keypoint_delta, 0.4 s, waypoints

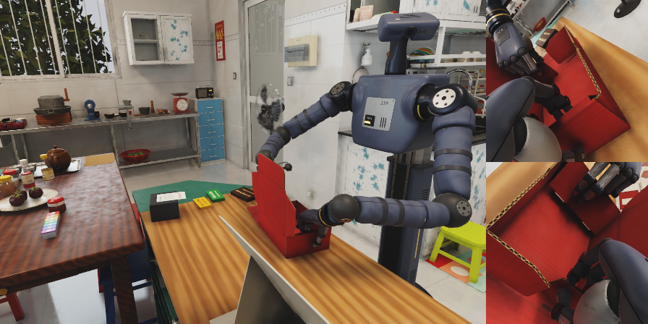R 91 522 1014, -15 99 -6, 32 -1 -95, 0, tips 22 39 107, 19 52 110, 6 46 62, -10 43 56, -22 42 51. L 200 515 837, -17 97 16, 31 21 -93, 39, tips 15 -21 124, 24 -75 125, 6 -74 125, -10 -40 61, -22 -39 59. Base. Camera 1299, -1 29 96, 100 3 0

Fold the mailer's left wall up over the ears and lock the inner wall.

R499503499500499500501499500t500522482i505481485m500499501r500499500l500500501 L493513510514497487520512468t500492500i499504500m500505500r500499502l501499498 B500500499
